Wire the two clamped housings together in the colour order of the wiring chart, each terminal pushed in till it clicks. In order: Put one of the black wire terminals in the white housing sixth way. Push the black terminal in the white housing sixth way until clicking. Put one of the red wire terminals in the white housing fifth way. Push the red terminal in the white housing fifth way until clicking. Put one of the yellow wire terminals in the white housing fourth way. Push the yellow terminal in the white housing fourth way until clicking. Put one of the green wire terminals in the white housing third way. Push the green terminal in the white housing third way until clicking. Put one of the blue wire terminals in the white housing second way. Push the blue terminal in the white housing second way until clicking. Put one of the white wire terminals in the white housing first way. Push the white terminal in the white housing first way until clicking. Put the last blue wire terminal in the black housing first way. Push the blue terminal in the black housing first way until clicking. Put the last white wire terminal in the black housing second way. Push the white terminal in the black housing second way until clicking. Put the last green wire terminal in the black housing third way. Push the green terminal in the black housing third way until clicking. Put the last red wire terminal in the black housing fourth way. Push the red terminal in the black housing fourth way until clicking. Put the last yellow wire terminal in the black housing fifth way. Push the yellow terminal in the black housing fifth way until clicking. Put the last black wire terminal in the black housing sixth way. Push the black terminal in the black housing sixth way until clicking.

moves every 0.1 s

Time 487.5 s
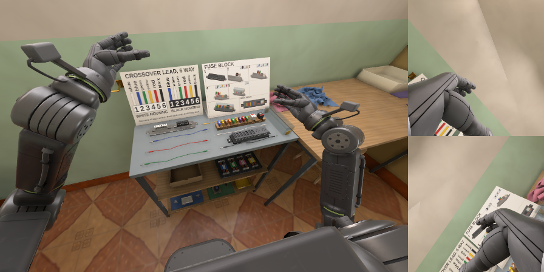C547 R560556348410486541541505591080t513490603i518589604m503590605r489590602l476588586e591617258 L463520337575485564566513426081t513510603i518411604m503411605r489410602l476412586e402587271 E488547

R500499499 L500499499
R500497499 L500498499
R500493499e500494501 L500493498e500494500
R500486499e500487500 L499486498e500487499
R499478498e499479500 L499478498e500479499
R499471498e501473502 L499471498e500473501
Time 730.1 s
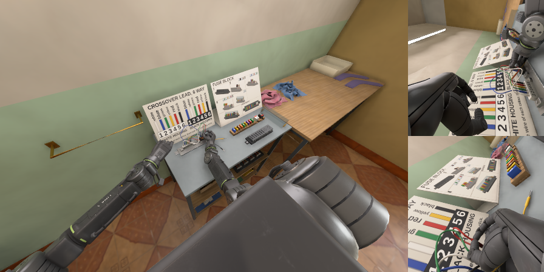C550 R502658393435491575572522566000t515534591i516546592m506538553r491536547l482535543e535625283 L457631343483563576434550444006t515474590i515447592m505463562r492466556l482467549e410605234 E466550

R500502498500497498500t503518487i504482487
R500502498499493494500t502516489i503484489
R500501498499487490500t502515490i503486490
R501500498499482485500t502514491i503487491
R502500498499478482500t501513492
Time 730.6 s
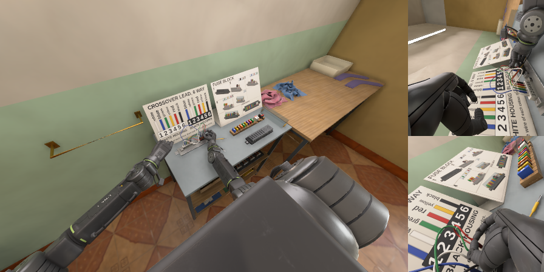C550 R501658393424499565564515575000t515534591i516546592m506538553r491536547l482535543e541625284 L457631343483563576434550444006t515474590i515447592m505463562r492466556l482467549e410605234 E466550

R502500497499475480500i502488492
R502500497499473478500t501512492
R502500496499473478500t501512493
R503500496499475480500i502489493
R503501496499482486500
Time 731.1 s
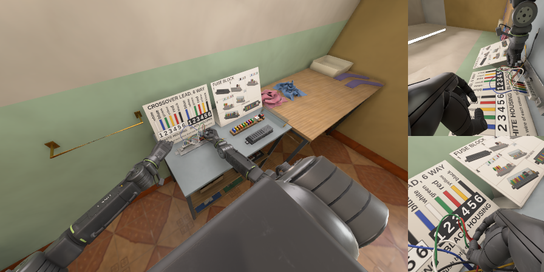C550 R501659391410523537538501593000t516533591i515546592m506538552r491536547l482535543e561620293 L457631343483563576434550444006t515474590i515447592m505463562r492466556l482467549e410605234 E466550

R503502496
R501503497
R500503498500498498500
R500504499
R500504498
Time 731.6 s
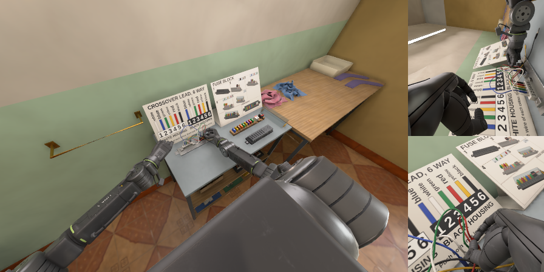C550 R501660391409527531532500595000t516533591i515546592m506538552r491536547l482535543e566616297 L457631343483563576434550444006t515474590i515447592m505463562r492466556l482467549e410605234 E466550

hold
hold
R501501497t501514491i503488491
R501500497t501517488i504484488
R501501497t501518488
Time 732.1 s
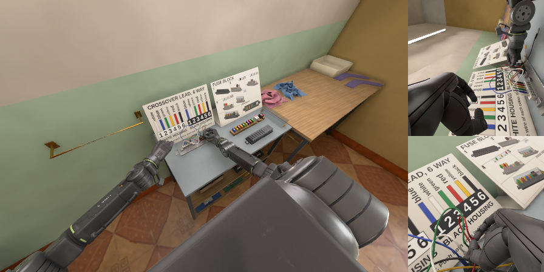C550 R501660391409527531532500595000t516533591i515546592m506538552r491536547l482535543e566616297 L457631343483563576434550444006t515474590i515447592m505463562r492466556l482467549e410605234 E466550

R501502497
R501503497
R500504497
hold
hold
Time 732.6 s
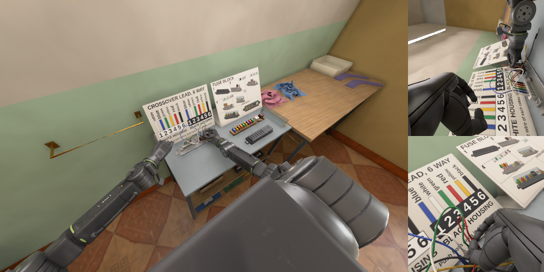C550 R501660391409527531532499595000t516533591i516546592m506538552r491536547l482535543e566616298 L457631343483563576434550444006t515474590i515447592m505463562r492466556l482467549e410605234 E466550

hold
R500501499t501516489i503485489
R500500499t500512493i502489493
R500499499t500509495i502491495
Rt499507496i501493496
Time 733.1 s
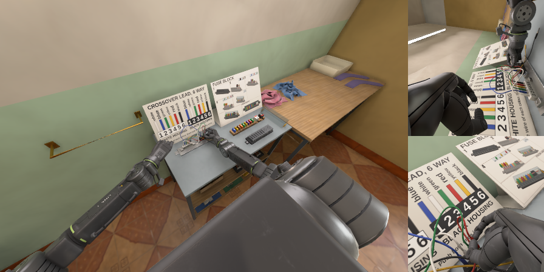C550 R501661390409528531532500595000t517533592i519545592m506538552r491536547l482535543e566616297 L457631343483563576434550444006t515474590i515447592m505463562r492466556l482467549e410605234 E466550

Rt498506497i499495497
Rt498505497i497496498m500500501
Rt499504497i499497498m500499502r500500501l501500501
R500499499m500499503r500499502l501500502
R500498499m500499503r500499503l501499503
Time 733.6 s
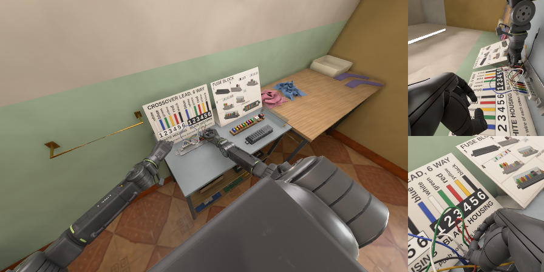C550 R501660391409528531532500595000t515533591i516546592m506537555r491535549l482535544e566616297 L457631343483563576434550444006t515474590i515447592m505463562r492466556l482467549e410605234 E466550

R500497499t499503498i500497498m500500503r500499503
R500494499i500497499m500500503r500499503l500499502
R499491499m500500503
R498489499l500500502
R498489499i501498499r500500501
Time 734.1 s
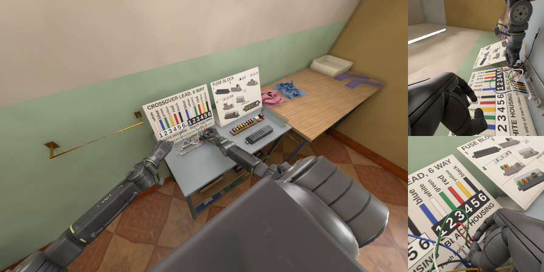C550 R501658391409528531532500595000t514532591i515546593m506537559r492534552l482533547e567617296 L457631343483563576434550444006t515474590i515447592m505463562r492466556l482467549e410605234 E466550

R498492499m500500501r500500501
Rt501502499r500500501
Ri500499499m500500501
Rr500500501
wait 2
Rt501504498i500497498
Rt502508496i501493496m500500499r500500499l500500499
Rt502512493i502489493m500500497r500500498l500500498
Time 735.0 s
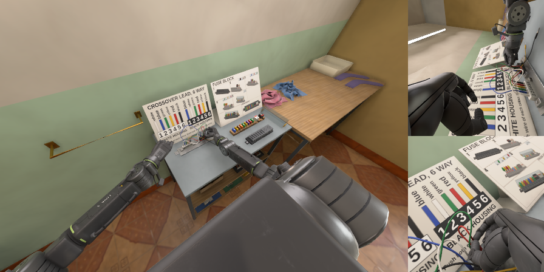C550 R501657391409528531532500595000t514534590i516545592m506537559r492534553l482534548e567617296 L457631343483563576434550444006t515474590i515447592m505463562r492466556l482467549e410605234 E466550

R499499499t503513492i503488492
R500500499m500500497r500500498l501501498
R500502499m500500497r500500498l501501498
R501504498r500500498
R501507498t502509495i502492495m500500498r500500498l500500498
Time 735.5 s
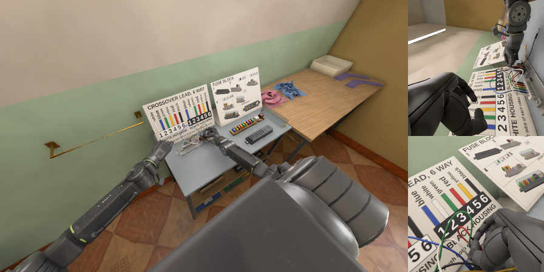C550 R501657391409527531532500595000t514535590i516544591m506537555r492534550l482534545e567617297 L457631343483563576434550444006t515474590i515447592m505463562r492466556l482467549e410605234 E466550

R502509498t502510494i502491494m500501498r500501498
R502510498t502511494i502490494r500501498l500500498
R502511498t502513493i502489493l500501499
R501510498t502511494i502490494r500501499
Rt501508496i501493496
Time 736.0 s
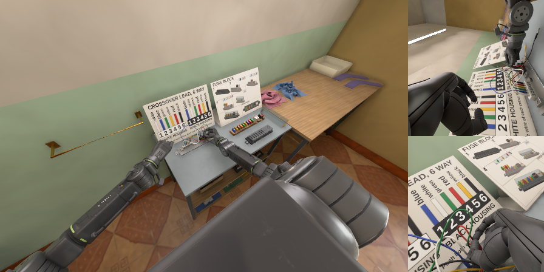C550 R501658392409527531532499595000t515534590i516544591m506538553r492535548l482535543e566616298 L457631344483563576434550444006t515474590i515447592m505463562r492466556l482467549e410605235 E466550

R501509498t500505498i500496498m500500501r500500501l500499501
Rt501504498m500499503r500499502l500499502
Rm500499504r500499503l501499503
hold
hold
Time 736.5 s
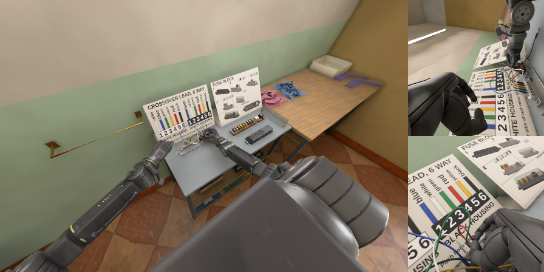C550 R501659391409527531532499595000t514534590i516544591m506537557r492535551l482534546e566616298 L457631344483563576434550444006t515474590i515447592m505463562r492466556l482467549e410605235 E466550

R501502499
R501500499
R501498499
R501497499
R501496499t501505498m499500501r500500501l500499501
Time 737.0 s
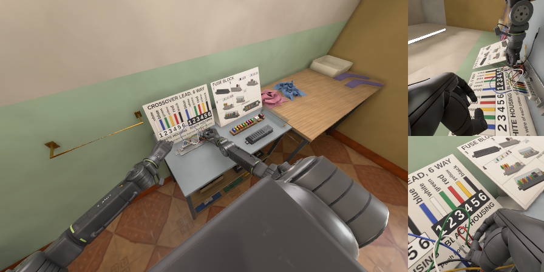C550 R501659391409528531532500595000t514534590i516544591m506537557r492535551l482534546e567616297 L457631343483563576434550444006t515474590i515447592m505463562r492466556l482467549e410605234 E466550

R501496499
Rt501506497
Rt501507497i501495497m500500498r500501498l500501499
R500497499r500500498l500500498
Rt502508496i502494496m500500497r500500498
Rt502509495i502493495r500500498l500501498
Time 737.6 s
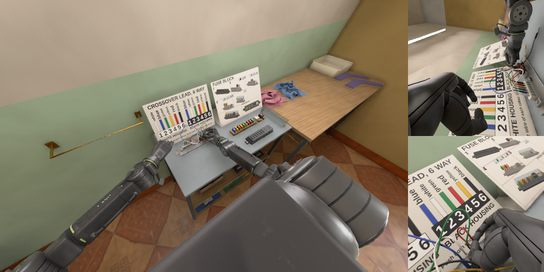C550 R501658390409528531532500595000t514534591i516544592m505537556r492535550l482533545e567616296 L457631343483563576434550444006t515474590i515447592m505463562r492466556l482467549e410605234 E466550

Ri501492495m500501498l500501499
Rt501510494
hold
Rt501512493i498492494
Ri498491494r499501499
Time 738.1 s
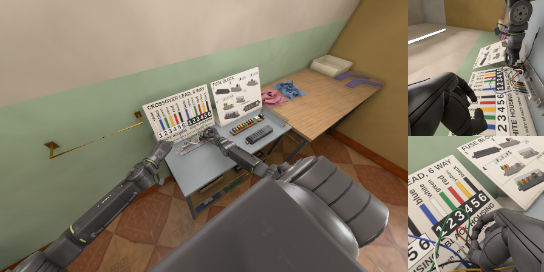C550 R501658390409528531532500595000t515534591i519544592m505538554r492535549l482534544e567616296 L457631343483563576434550444006t515474590i515447592m505463562r492466556l482467549e410605234 E466550

hold
Rt502506496i500496496m500499503r500500501l500500501
Rt501497499i499503499m500499506r500499503l501498503
Rt501493500i498508500m500499507r500498506l500499505
Rt501492500i498509500m500500505r500499505l500500503
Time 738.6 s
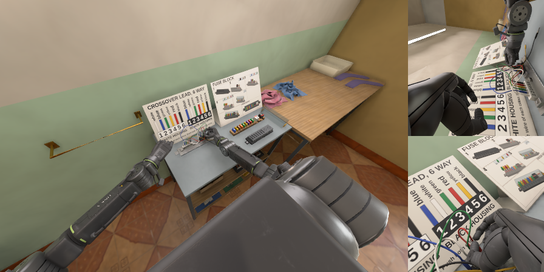C550 R501658391409527531532500595000t514530590i516549591m505536560r491534552l482533548e567616296 L457631343483563576434550444006t515474590i515447592m505463562r492466556l482467549e410605234 E466550

Rt500493500i498506501m500500503r500499504l500500503
Rt500497500i499502500r500500502
Rm500500501
R501498498
R506497497500498500500
R513494495500495499500t500501500
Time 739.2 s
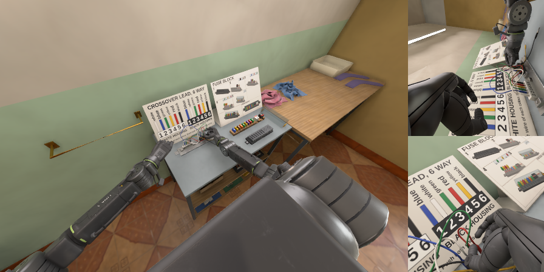C550 R502658390409528530532500595006t514526590i515553592m505536562r492534555l482533550e568616296 L457631343483563576434550444006t515474590i515447592m505463562r492466556l482467549e410605234 E466550

R520490494500491497500
R526484493499488494500
R532476493499485488500
R535471493498484480500
R533472493500487473500
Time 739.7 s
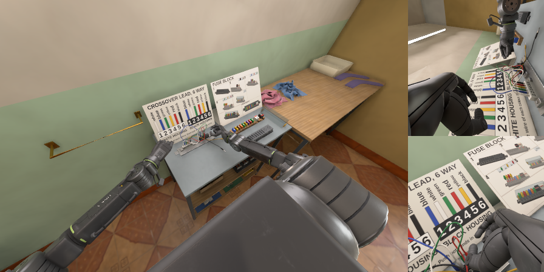C550 R512652388409538516517498599005t515527590i515553592m505536562r492534555l482533550e584603303 L457631343483563576434550444006t515474590i515447592m505463562r492466556l482467549e410605234 E466550

R529477493502491467500
R523482494504496465500
R519486495506499463500e515488493
R516490496507502463500e508497493
R516493497508503463500
